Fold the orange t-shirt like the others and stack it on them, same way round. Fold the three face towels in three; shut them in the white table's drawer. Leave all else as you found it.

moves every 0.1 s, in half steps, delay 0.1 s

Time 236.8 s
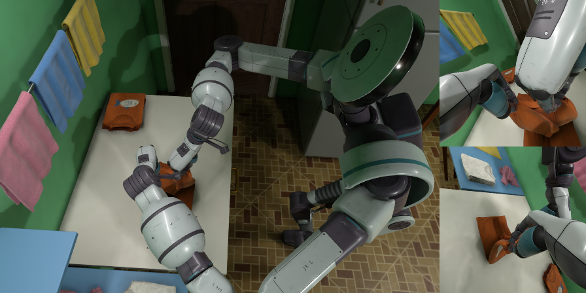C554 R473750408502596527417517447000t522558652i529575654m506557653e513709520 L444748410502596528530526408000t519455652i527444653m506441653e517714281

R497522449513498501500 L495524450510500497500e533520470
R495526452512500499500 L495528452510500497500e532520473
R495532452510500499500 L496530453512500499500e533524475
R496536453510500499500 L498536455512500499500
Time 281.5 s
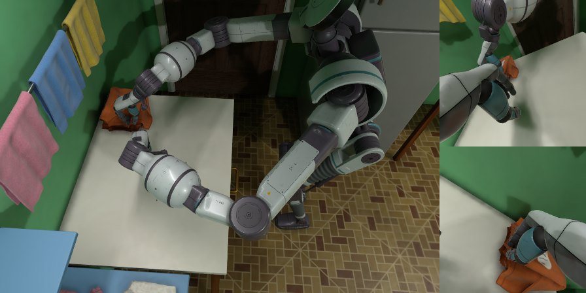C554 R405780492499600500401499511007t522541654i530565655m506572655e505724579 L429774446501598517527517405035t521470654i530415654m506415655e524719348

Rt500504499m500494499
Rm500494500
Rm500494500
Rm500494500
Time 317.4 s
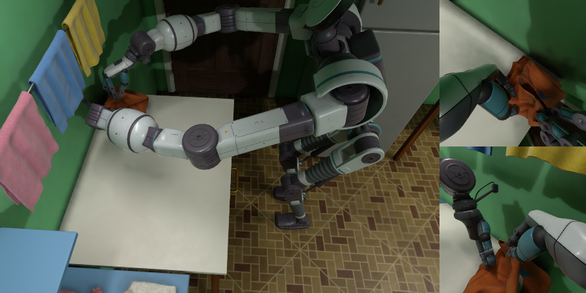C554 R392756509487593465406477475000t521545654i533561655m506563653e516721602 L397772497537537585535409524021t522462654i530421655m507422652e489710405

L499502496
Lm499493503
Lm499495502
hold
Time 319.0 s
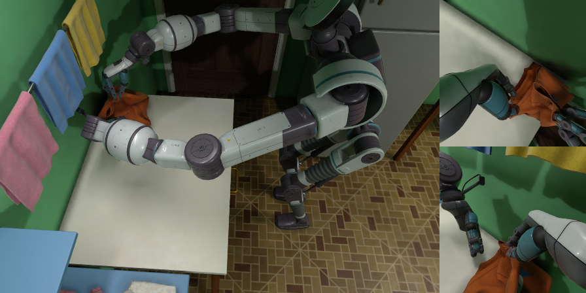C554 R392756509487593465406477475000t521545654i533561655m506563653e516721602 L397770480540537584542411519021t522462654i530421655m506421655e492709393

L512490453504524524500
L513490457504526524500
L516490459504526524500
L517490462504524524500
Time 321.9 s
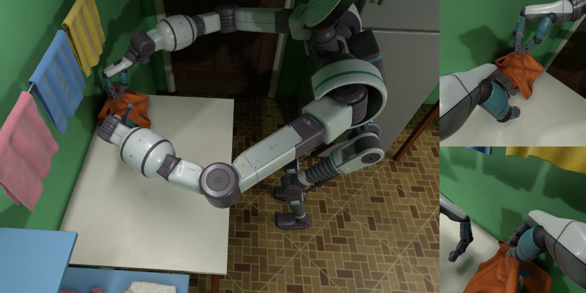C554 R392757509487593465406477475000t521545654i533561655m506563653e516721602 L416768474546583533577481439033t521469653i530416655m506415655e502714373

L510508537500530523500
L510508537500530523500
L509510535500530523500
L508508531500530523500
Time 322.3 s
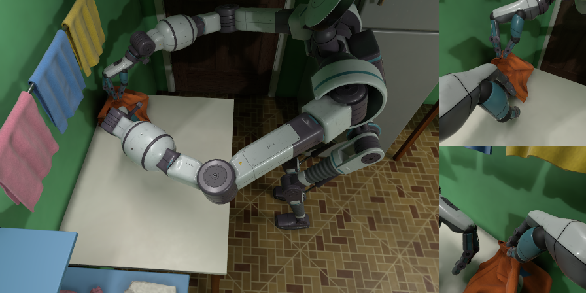C554 R392757509487593465406477475000t521545654i533561655m506563653e516721602 L417770481537590523564493423033t521469653i530416655m506415655e501716377

L508506529500530523500
L508506529500530523500
L507506527499530521500
L509506527499530521500
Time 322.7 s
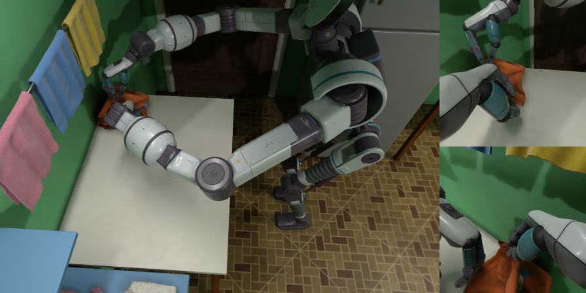C554 R392757509487593465406477475000t521545654i533561655m506563653e516721602 L418771487526595516546502411033t521469653i530416655m506415655e499718381

L509506525499530521500e492500517
L508506523497530521500
L506506523497532521500
L509510525499532521500
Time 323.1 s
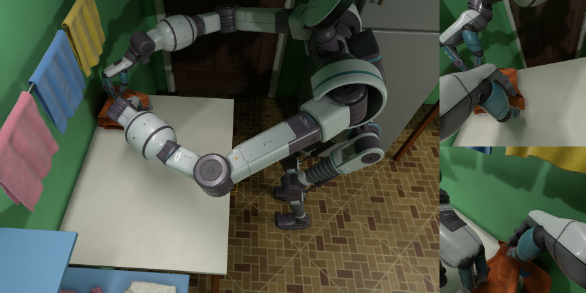C554 R392757509487593465406477475000t521545654i533561655m506563653e516721602 L420773492514599510524506403033t521469653i530416655m506415655e498719385

L508514523499530521500
L506524523497528519500
L507534525496524516500
L506544521496514509500
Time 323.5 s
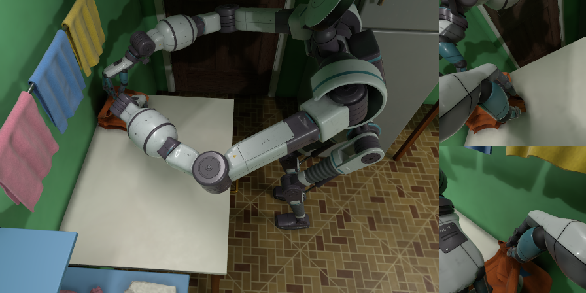C554 R392757509487593465406477475000t521545654i533561655m506563653e516721602 L421778497502600507502507400033t521469653i530416655m506415655e497722389

L501546510497504503500e498512515
L500540506
L501528504498498499500
L500516500
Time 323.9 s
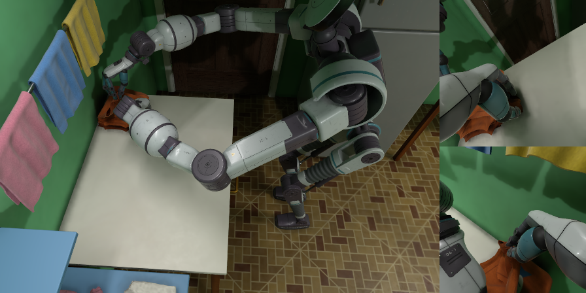C554 R392757509487593465406477475000t521545654i533561655m506563653e516721602 L421785499501600505501505400033t521469653i530416655m506415655e497724392

hold
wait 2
L500502500
L500504500
L501506502
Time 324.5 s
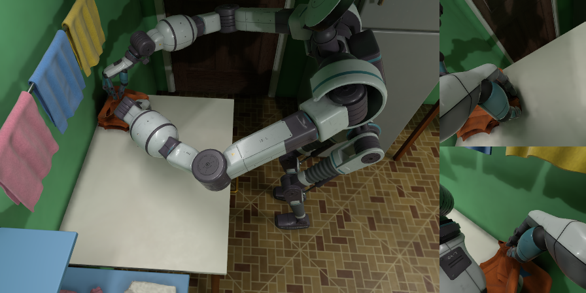C554 R392757509487593465406477475000t521545654i533561655m506563653e516721602 L421787498501600504501504400033t521469653i530416655m506415655e497725392

L501506502
L500508500
L500506500
L500506500
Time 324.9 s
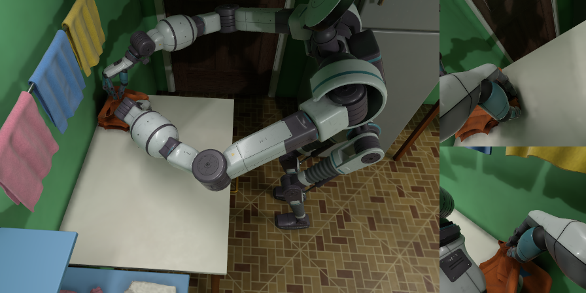C554 R392757509487593465406477475000t521545654i533561655m506563653e516721602 L421788499501600504501504400033t521469653i530416655m506415655e497725393

L500506500
L500506500
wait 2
Lt500495500i500505500m500504500
L500508500t500494500i500506500m500505500
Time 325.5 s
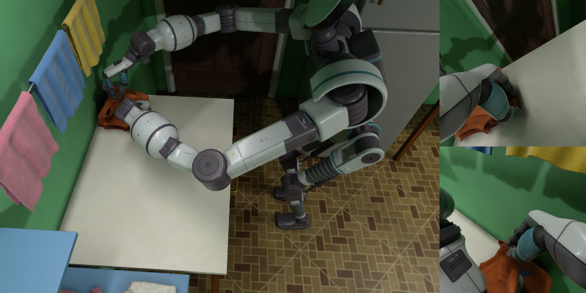C554 R392757509487593465406477475000t521545654i533561655m506563653e516721602 L421788499501600504501504400033t521469653i530416655m506415655e497726393

Lt500493500i500507500m500505500
Lt500494500i500507500m500506500
L501506502t500494500i500507500m500506500
Lt500493499i500507499m500506499
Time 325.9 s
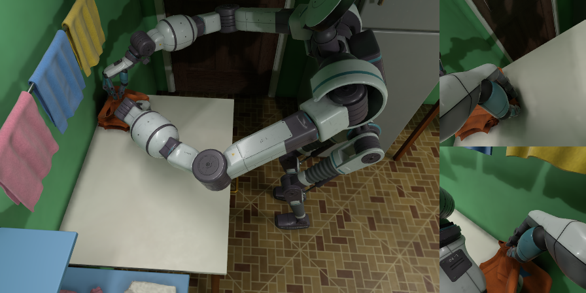C554 R392756509487593465406477475000t521545654i533561655m506563653e516721602 L421788498501600504501504400021t522464654i530424655m506422655e497725393

Lt500493499i500507499m500506499
Lt500493500i500506500m500505500
L500506500t500495500i500505500m500505500
Lt500494500i500505500m500505500
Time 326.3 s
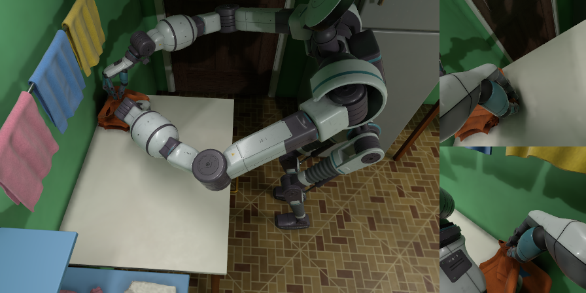C554 R392756509487593465406477475000t521545654i533561655m506563653e516721602 L421788499501600504501504400006t522457654i530433655m505429655e497726393

L500508500t500493499i500506499m500506499
Lt500492499i500506499m500505500
Lt500493499m500505500
L501508502t500496499i500502500m500506500
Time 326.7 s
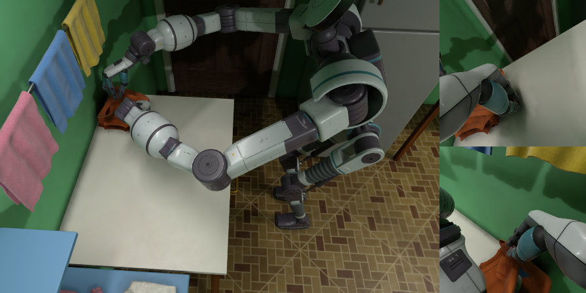C554 R392756509487593465406477475000t521545654i533561655m506563653e516721602 L421788499501600504501504400002t522456655i530435655m505433655e497726393

Lt500494498i500503499m501504499
L500508500t501483495i499510496m501505497
Lt502473491i499517494m501507496
L500506500t503466487i499521491m501509495
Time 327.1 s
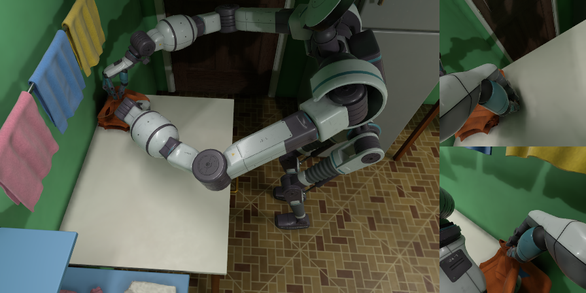C554 R392757509487593465406477475000t521545654i533561655m506563653e516721602 L421788499501600504501504400000t522456655i530435655m506436655e497726393

hold
hold
L500508500i503521491
hold
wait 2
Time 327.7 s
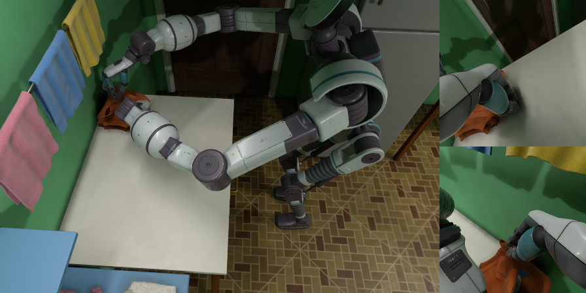C554 R392757509487593465406477475000t521545654i533561655m506563653e516721602 L421788499501600504501504400000t520455654i527435655m506436655e497726393

hold
L502506499
hold
L500508500500500500500
hold
Lt504467487
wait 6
L502504499502500499500
L501498498504500501500
L501492496506500500500
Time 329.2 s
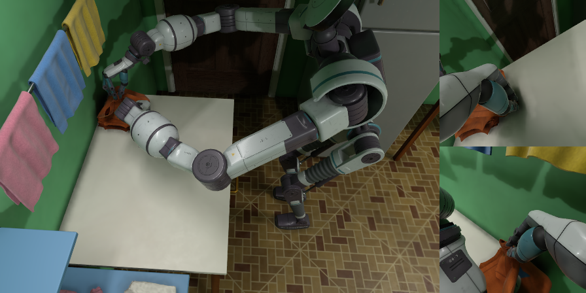C554 R392757509487593465406477475000t521545654i533561655m506563653e516721602 L421788499501600504501504400000t520455654i528435655m506436655e497726393

L501484496508500500500
L501482496510500499500
L501482496510500499500
L501482496510502499500
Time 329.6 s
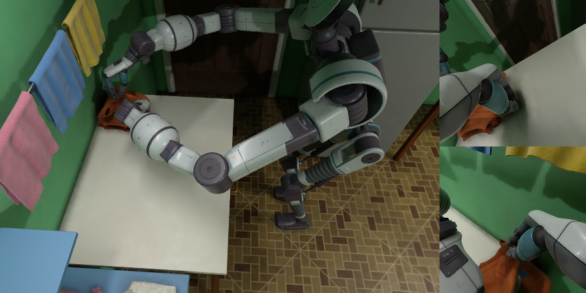C554 R392757509487593465406477475000t521545654i533561655m506563653e516721602 L421785498500600510501510400000t520455654i528435655m506436655e498727390

L501482498510502499500
L501486498508500498500
L501490498506500498500
hold
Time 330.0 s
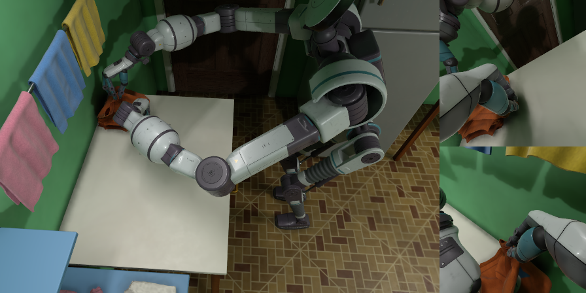C554 R392757509487593465406477475000t521545654i533561655m506563653e516721602 L421782498501599516501516401000t520455654i528435655m506436655e500728388

hold
hold
hold
L498496499501494496500
L498490499504490491500
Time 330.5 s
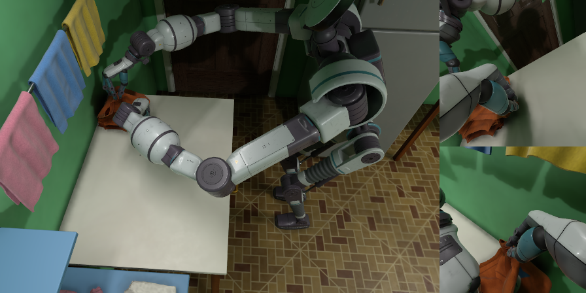C554 R392757509487593465406477475000t521545654i533561655m506563653e516721602 L421781498502598518501518402000t520455654i528435655m506436655e500728388

L495484495507486488500
L493482496508482483500
L490482494509478479500e502494491
L491482496508476477500
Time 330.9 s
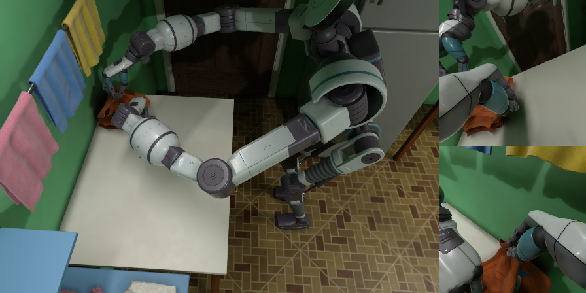C554 R392757509487593465406477475000t521545654i533561655m506563653e516721602 L420778497508597522512521403000t520455654i528435655m506436655e500729387

L488482495506474478500
L489482497504474476500
L488484495502476477500
L488486495500476477500
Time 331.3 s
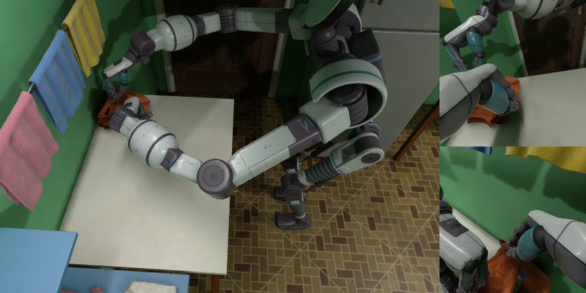C554 R392757509487593465406477475000t521545654i533561655m506563653e516721602 L419774497520594529533521408000t520455654i528435655m506436655e501727385

L486488495498474478500
L487488497498474476500
L487488497498476476500
L485488498496476476500
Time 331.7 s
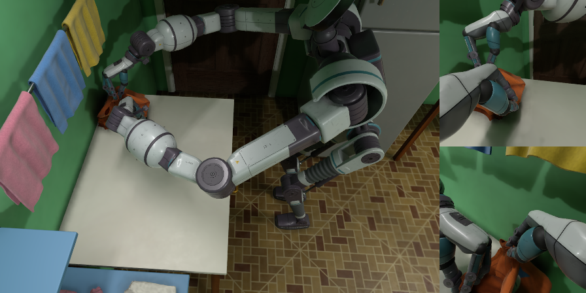C554 R392757509487593465406477475000t521545654i533561655m506563653e516721602 L416771496532589533554512417000t520455654i528435655m506436655e499724385

L482488496496476476500e490474503
L484490496496476476500
L484492496496476476500
L484494496496476476500
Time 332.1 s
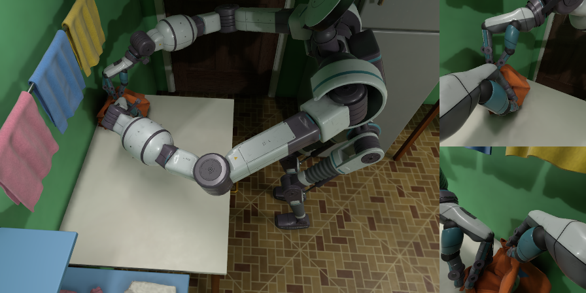C554 R392757509487593465406477475000t521545654i533561655m506563653e516721602 L414769495540584537567501426000t519455654i528435655m506435655e498720386

L484496496496476476500
L485498498496476476500
L485500498496476476500
L485502498496476476500
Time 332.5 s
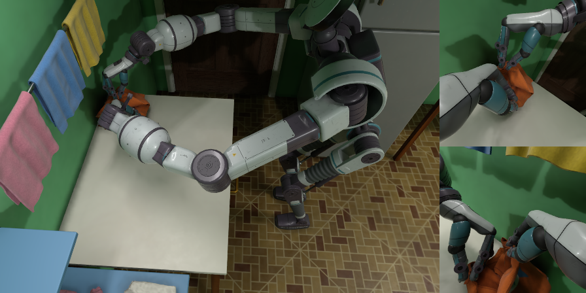C554 R392757509487593465406477475000t521545654i533561655m506563653e516721602 L410767495548576543579484441000t519455654i528435655m506435655e496717388

L484502496496476476500
L484502494496476476500e492482508
L484504496496476476500
L484502496496476476500
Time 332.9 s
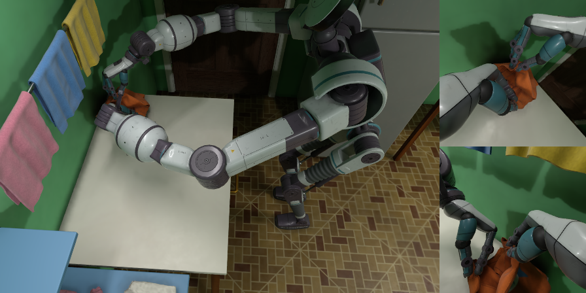C554 R392757509487593465406477475000t521545654i533561655m506563653e516721602 L407768494553568550583468455000t518455654i528436655m506435655e494714391

L484504496496476476500
L482504496496476476500
L484504496496476476500
L484504496496476476500
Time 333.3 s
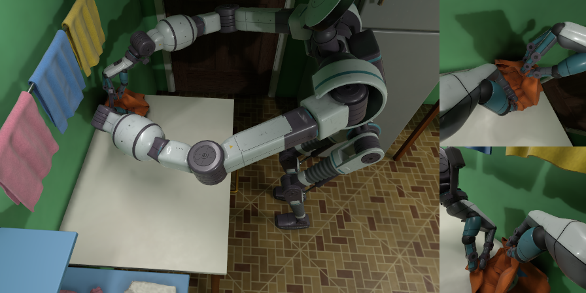C554 R392757509487593465406477475000t521545654i533561655m506563653e516721602 L404768494555560558583452471000t518455654i528436655m506435655e493713394

L484504496496476476500
L486504495496476476500
L484504496496476476500
L484506496496476476500
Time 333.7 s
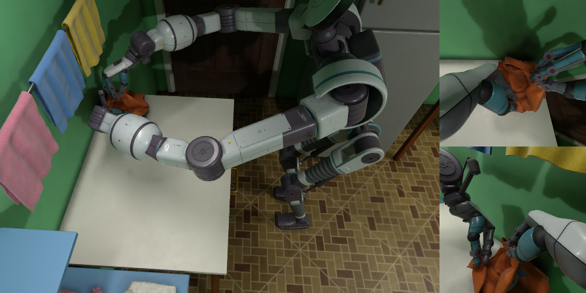C554 R392757509487593465406477475000t521545654i533561655m506563653e516721602 L401768494554552565577439485000t518455654i528436655m506435655e492712396

L487508497496476476500e492488517
L487510497496476476500
L486510495496476476500
L486512495494476477500
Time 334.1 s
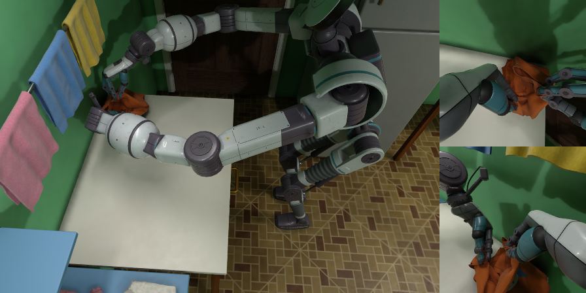C554 R392757509487593465406477475000t521545654i533561655m506563653e516721602 L398770493550544575565424501000t517455654i528436655m506435655e490711401

L484512496496476476500
L487512497496476476500
L487514499496478476500
L489512497496480478500
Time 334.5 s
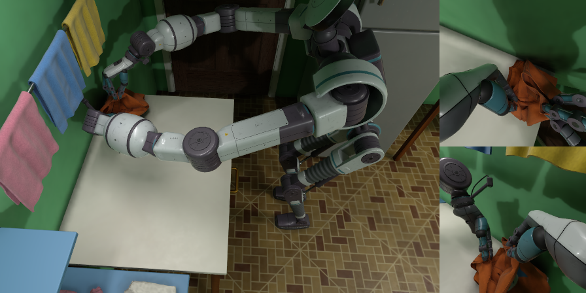C554 R392757509487593465406477475000t521545654i533561655m506563653e516721602 L395772493544538581551415512000t517455654i528436655m506434655e489711404

L491512498498484484500
L493508498497488488500
L496504499
L498500501499498498500
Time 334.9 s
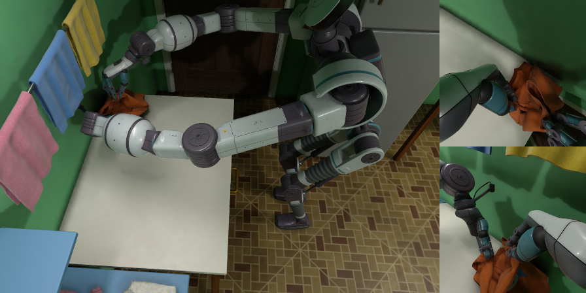C554 R392757509487593465406477475000t521545654i533561655m506563653e516721602 L393774492539535586538409520000t517455654i528437655m506434655e488711409

hold
hold
R507504496499504498500
R514508490500508494500
